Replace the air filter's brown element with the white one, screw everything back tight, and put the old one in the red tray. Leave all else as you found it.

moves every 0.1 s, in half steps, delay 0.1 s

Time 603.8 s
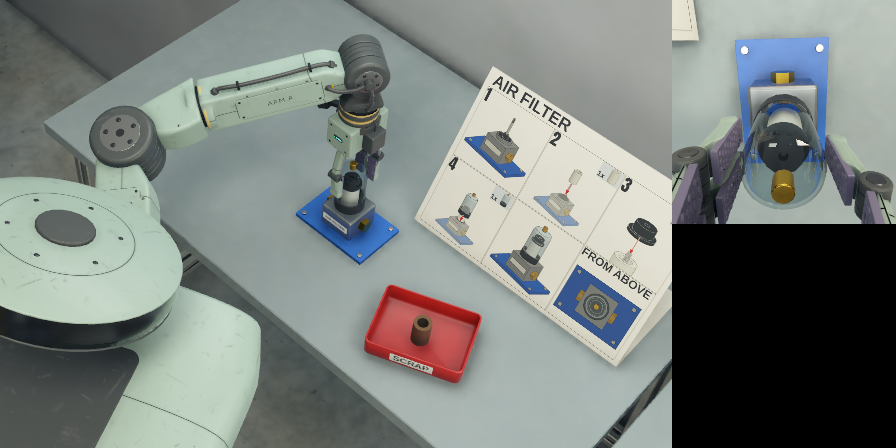C551 R530845554500600500437500422057e446804528

R502500499500388500500e497476492
R502500499500388500500
R500500500500390500500e500472490
R500500500500388500500
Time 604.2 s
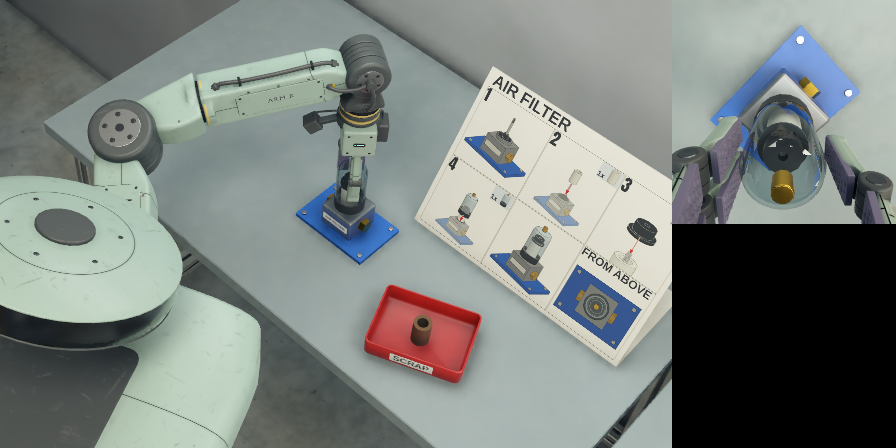C551 R530845554500600500514500401057e445800527

R500500500500388500500e497476490
R500500500500386500500
R500500500500390500500e497500500
R500500500502388499500
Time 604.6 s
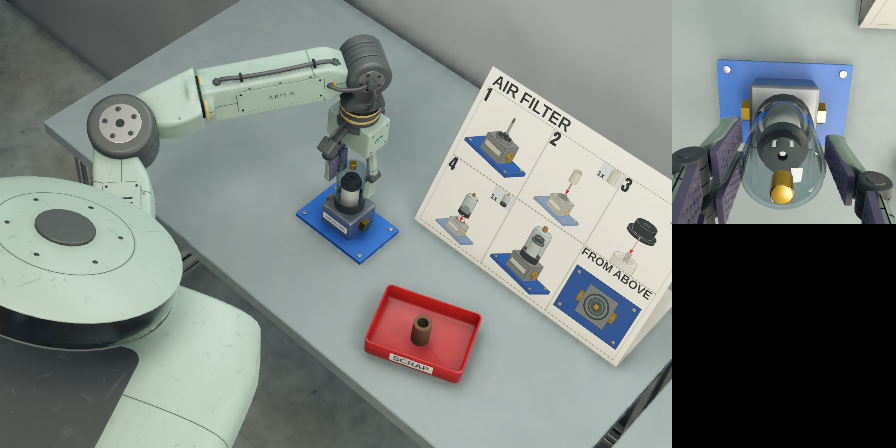C551 R530845554499600500582500443057e445795525

R500500500502388499500e497506502
R500498500500388500500
R500500500499388498500
R501500502500390500500e499500498
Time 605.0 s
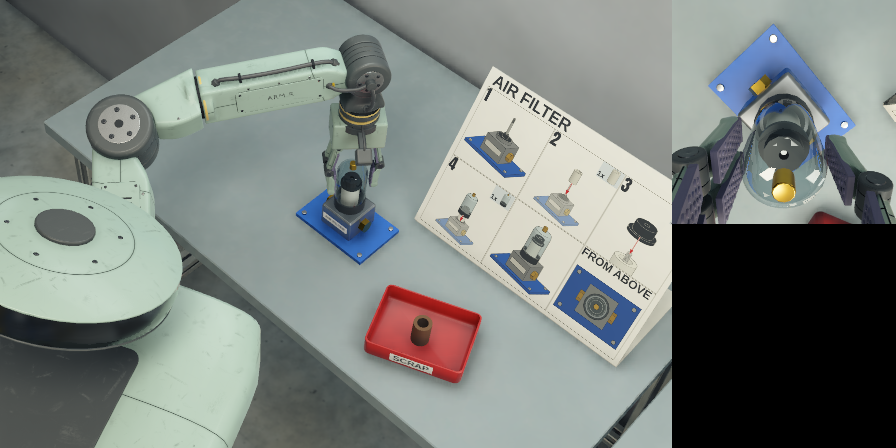C551 R530845554500600500595500530057e445795525

R498500501500394500500
R500500500500422500500
R500500500500462500500
hold
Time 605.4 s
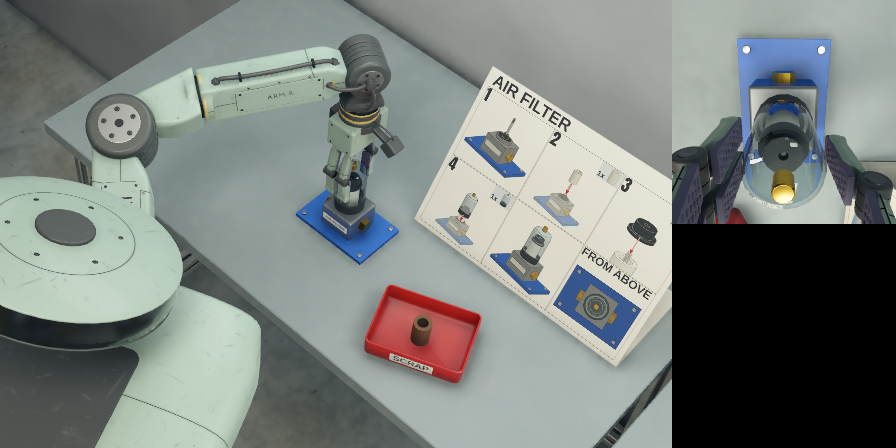C551 R530845554500600500565500576057e445794525

R500500500500498500500
hold
hold
R500500500500502500483
hold
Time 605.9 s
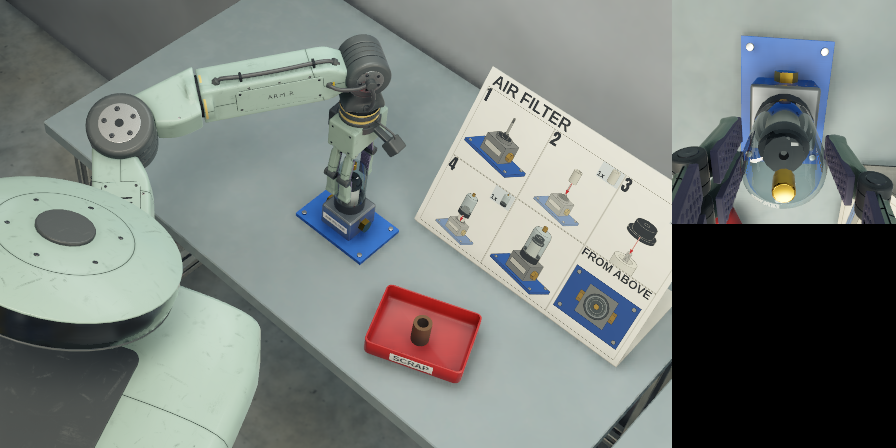C551 R530845554500600500564500577057e445794524

hold
hold
hold
hold
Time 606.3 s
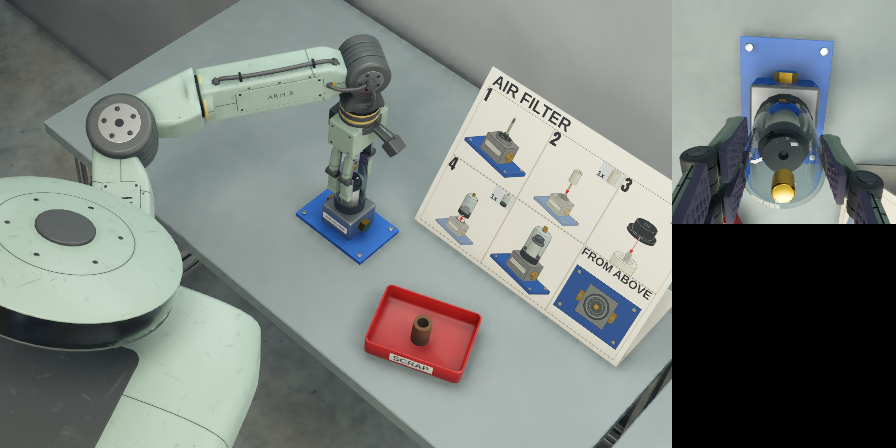C551 R530845554500600500564500577049e445794525

R500500500500516500500
R500500500500544500500
R500500500500574500500
R500500500500596500500e500526510
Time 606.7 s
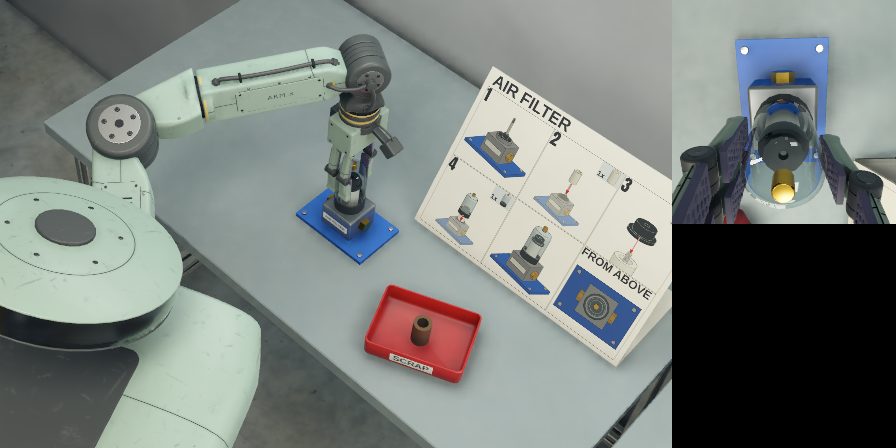C551 R530845554500600500574500567049e445795525

R500500500500606500500
R500500500500612500500e502524509
R500500500500612500500
R500500500500610500500e502518506
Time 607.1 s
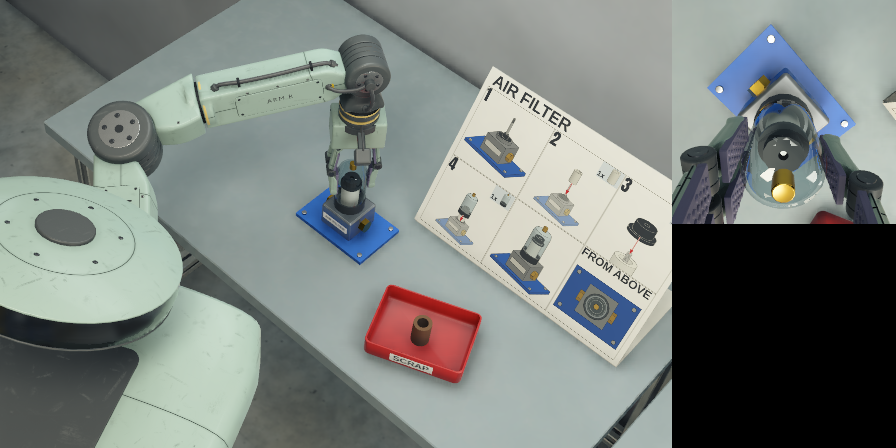C551 R530845554500600500600500498049e445801527

R500500500500610500500
R500500500500610500500e505520506
R500500500500614500500e501506502
R500500500500612500500e500488497
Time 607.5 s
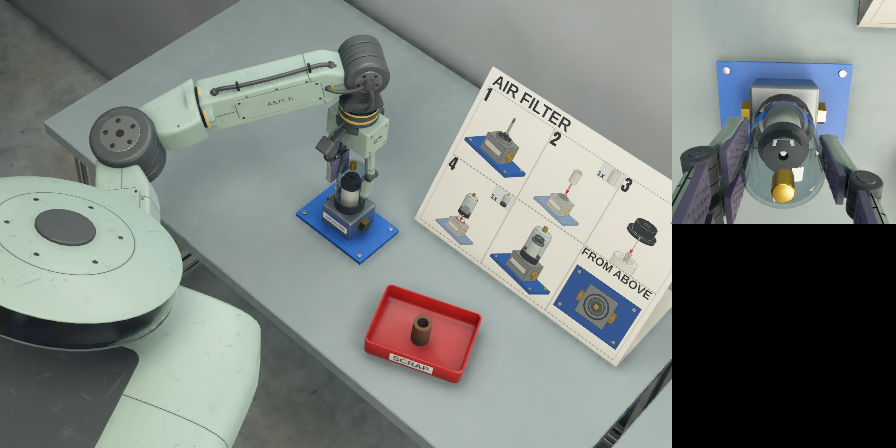C551 R530845554500600500560500420049e446806529

R500500500500614500500e502494499
R500500500500612500500
R500500500500614500500e503498500
R500500500500612500500e500488497
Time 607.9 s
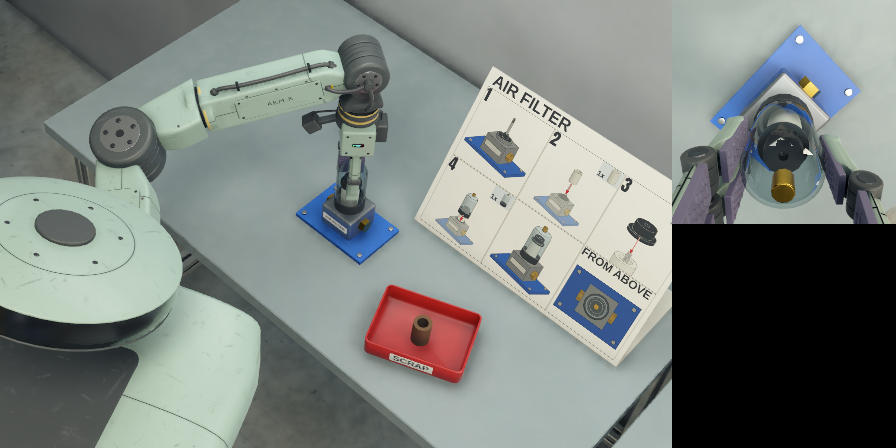C551 R530845554500600500492500400049e446806529

R500500500500612500500e500498500
R500500500500612500500
R502500499500614500500e499496498
R502500499500612500500e499486496
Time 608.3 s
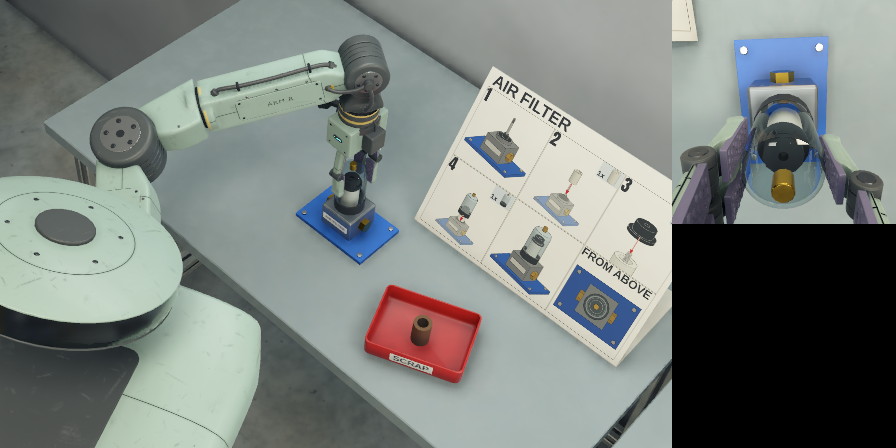C551 R530845554500600500422500437049e446806529

R500500500500602500500
R500500500500590500500e500510503
R499500498500560500500
R499500498500530500500
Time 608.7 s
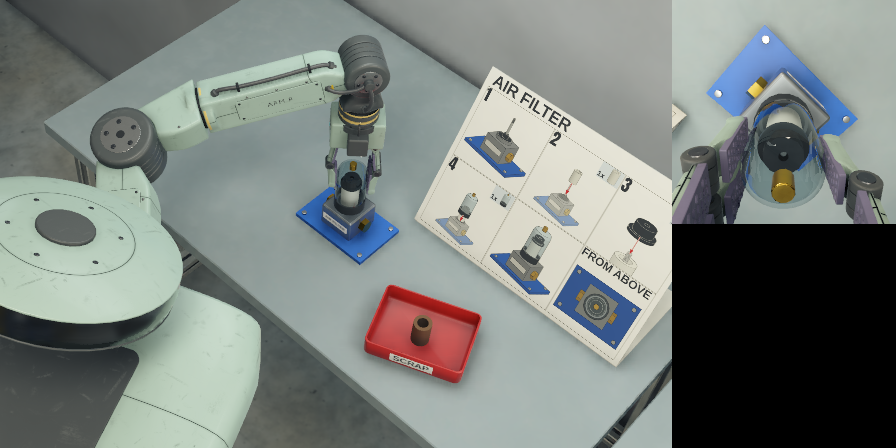C551 R530845554500600500401500512049e446806529

hold
hold
R499500498500500500510
R499500498500500500508
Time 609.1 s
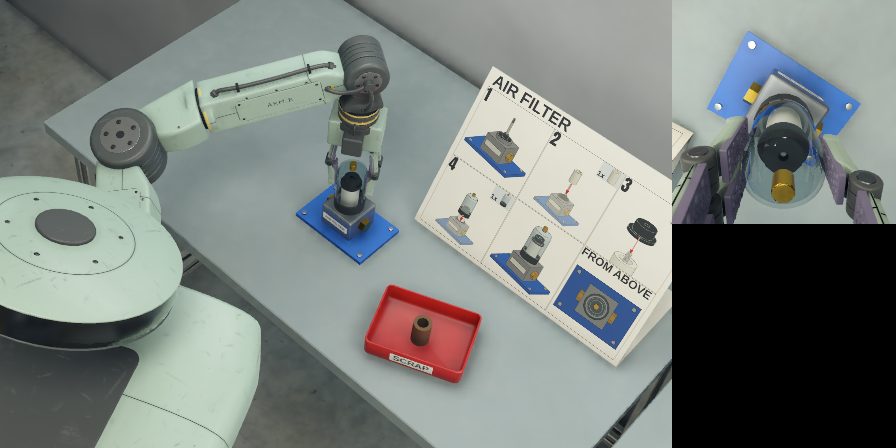C551 R530845554500600500402500520049e446806529

hold
R500500500
R501500502500492500500
R500500500500458500500
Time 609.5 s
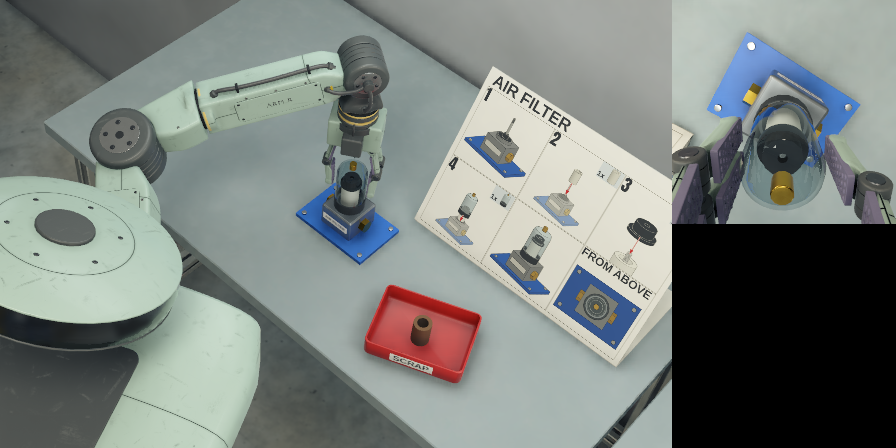C551 R530845554500600501402500520057e446806529

R500500500500420500500e499484496
R500500500500398500500
R500500500500390500500e497478492
R500500500500388500500
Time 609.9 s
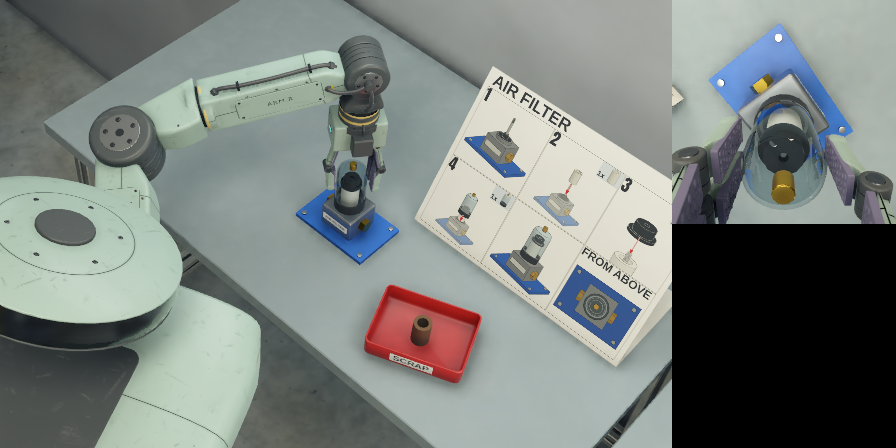C551 R530845554500600501404500472057e446804528

R500498500499388498500e499476493
R500500500499386498500
R500500500500388500500e498474491
R500502500500388500500
